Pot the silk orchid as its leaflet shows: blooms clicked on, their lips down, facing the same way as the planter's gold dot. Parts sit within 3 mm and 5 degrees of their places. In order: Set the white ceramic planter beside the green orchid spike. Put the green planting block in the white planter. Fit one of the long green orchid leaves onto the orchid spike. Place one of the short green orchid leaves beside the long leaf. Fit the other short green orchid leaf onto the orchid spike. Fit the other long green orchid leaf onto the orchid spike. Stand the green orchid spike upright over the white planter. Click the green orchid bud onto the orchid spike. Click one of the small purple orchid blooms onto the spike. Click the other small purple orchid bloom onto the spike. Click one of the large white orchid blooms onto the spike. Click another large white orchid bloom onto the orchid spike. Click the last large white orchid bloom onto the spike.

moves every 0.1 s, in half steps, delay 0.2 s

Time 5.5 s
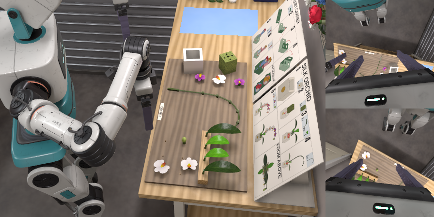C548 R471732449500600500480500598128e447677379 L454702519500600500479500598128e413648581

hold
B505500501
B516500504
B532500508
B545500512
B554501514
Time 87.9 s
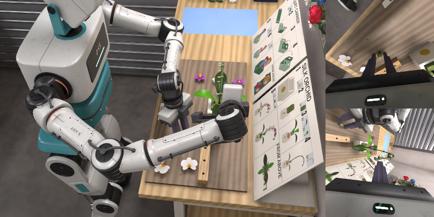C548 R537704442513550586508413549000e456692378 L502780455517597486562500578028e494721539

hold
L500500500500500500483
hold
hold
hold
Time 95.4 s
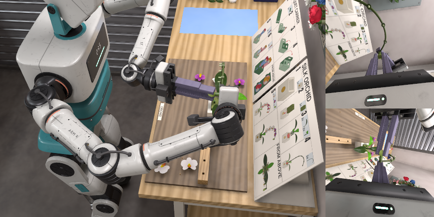C548 R534705441513550586508413550000e454693376 L525703440592498462499400504015e488669527

L532496507
R475502512499490504500
R476502510
hold
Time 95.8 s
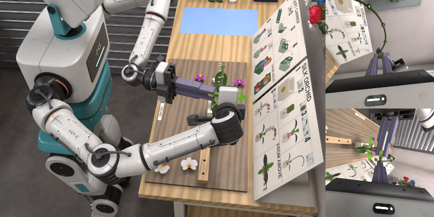C548 R534705441513550586507413550000e454693376 L525703440592498462499400504015e488669527

hold
R481502506501492503500 L521496505
R488502504501496503500 L515498503500496500500
R494502501500498500500 L507500500500498500500e498496499
R500500500500500500500 L500500500500500500510e497494498
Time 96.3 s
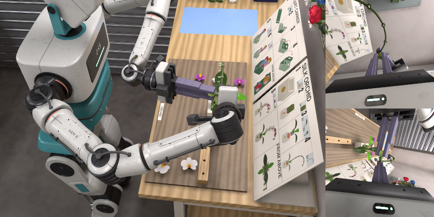C548 R534705441513550586507413550000e454693376 L525703440593497462499400504015e488669527

R503500499 L497500501
hold
hold
hold
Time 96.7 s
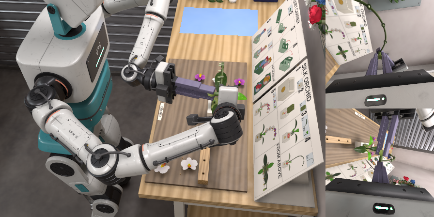C548 R534705441514550585508413549000e454693376 L525703440592497462499400504015e487669527

hold
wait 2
R503500499 L477500501
R508500498 L456502508
R511500498 L445506523506500502500
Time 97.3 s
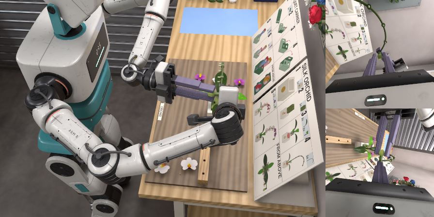C548 R534705441513550586508413549000e454693376 L525703440593498462499400504025e487669526

R513498499 L452510542511496505530
R514496500 L473518571517492507500e501480527
R513492499498500499500 L498524595520492509500e507476558
R513490499497500498500 L522526609525488512500e511478580
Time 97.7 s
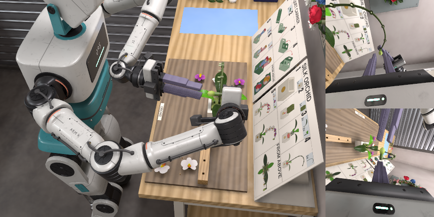C548 R536705440513550586508413549000e456693378 L514705445593501463501400500025e487668526

R513486502497502498500 L539522614529484515500e507480589
R512486501497502498500 L552516613531478519500e499476594
R509484501494502498500 L559508608530474523500e490476593
R508484503492502497500 L568500602527472528500e488482586
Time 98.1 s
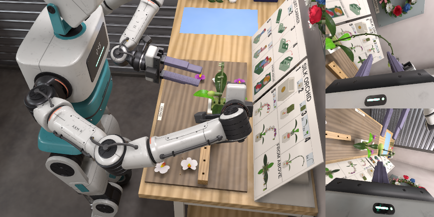C548 R539702440514551585507414551000e458691381 L518710467595515472510402482055e488663542

R507488507493502495500 L573498598522470532500e487490573
R506492509493502495500 L576512591513468538500e493502560
R505496511491502496500 L576528583504468544500
R505498513489502495500 L569552573492472550500
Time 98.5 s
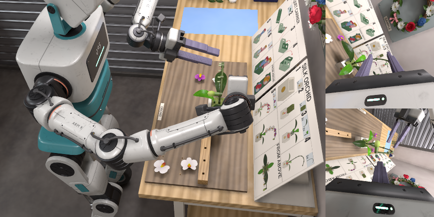C548 R541699441516555582506416555000e459687382 L532710490593537496534412467055e486659561

R504502515488502497500 L558576564483478554500
R500502517488502497500 L549592555476484556500
R499504519488502499500 L541598550469490559500
R495504518494500505500 L533600544468496558500
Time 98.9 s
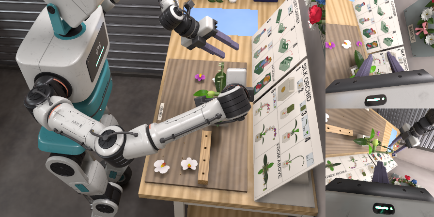C548 R542699444519561577504421561000e459685383 L547721506571569512570431481055e487666572

R490504518499498509500 L529602539470500555500e508564527
R488504514502496508500 L527602538475502548500e512564511
R489500512502496508500 L527600538476504542500e513564499
R490498510502498508500 L525598539481506535500
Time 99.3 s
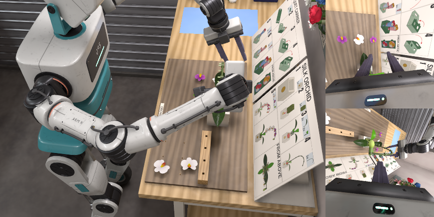C548 R541700448518565574506424565000e460683385 L555743516534594496594466496055e490680581

R493496510503498507500e503494507 L524590536485508529500
R494496508 L518570527490506522500
R497498505501500503500 L514550519494502513500
R498498503 L508524510497502505500
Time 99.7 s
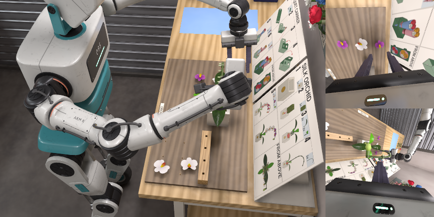C548 R539699450512565575509424564000e462683387 L561764524505598481600494495055e493694577

R499498502502500501500 L504506505
hold
hold
hold
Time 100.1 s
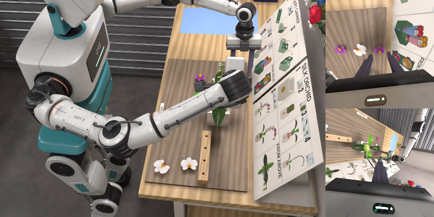C548 R539699451512564576510424564000e462682387 L562771527498597477600500493055e495699572

hold
L500518500
L502534501
L502540501500498500500
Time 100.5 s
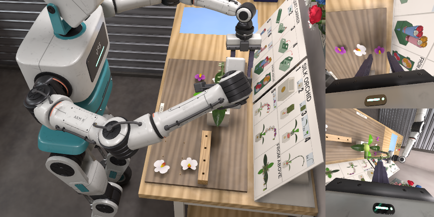C548 R538699451512564576510423563000e462682387 L563771527499597477600500493055e495699572

L502536501
L500528500
L500520500
hold
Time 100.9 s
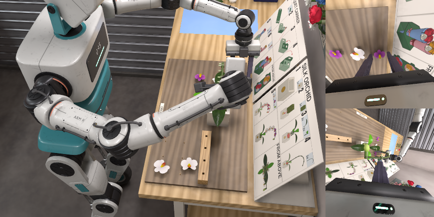C548 R539699451512564576510423563000e462682387 L563779527499597477600500494055e495703572

hold
L500500500502500501497
L500500500502500501496
L500500500
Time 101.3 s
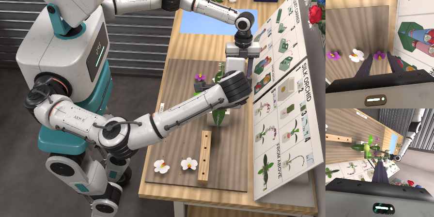C548 R538699451512564576510423563000e462682387 L563781527499597477600500494055e495705571

hold
L500500500500500500497
L500500500
L500500500500500500497
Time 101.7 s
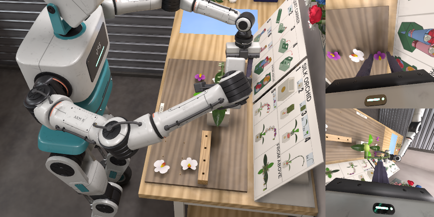C548 R538699451512564576510423563000e462682387 L563781527498598478600500494048e495705571

hold
L500500500500500500497
hold
L500498500
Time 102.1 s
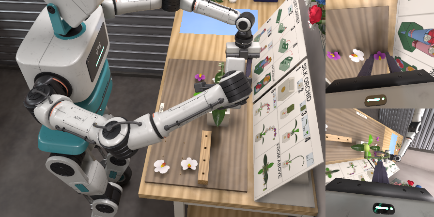C548 R538699451512564576510423563000e462682387 L563781527498598478600500494043e495705571

L500490500
L500480500498500499497
L500472500498500499496
L500470500500500500500
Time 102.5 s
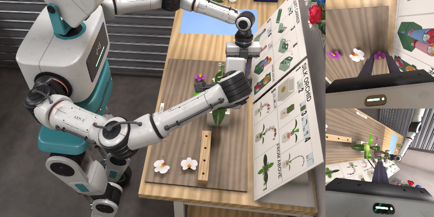C548 R539699451512564576510423563000e462682387 L563780527498597478600500494041e495704571

L500472500
R500500500 L500474500
L500484500
hold
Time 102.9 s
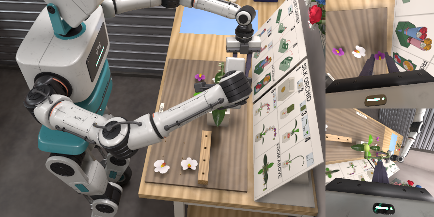C548 R539699451512564576510423563000e462682387 L563774527499597478600500494039e495702572

hold
Re502500501 L487478505500502493500e487478540
R498498499 L470452511499506487500
R494498501 L455430513497508479500
